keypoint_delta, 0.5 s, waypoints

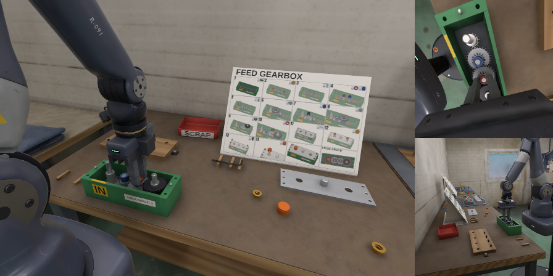R -158 328 400, 0 100 0, 28 0 96, 19. Base. Camera 394, 1 48 88, 100 -2 0

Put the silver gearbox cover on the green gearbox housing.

R501479501497499491503499508 B500500500
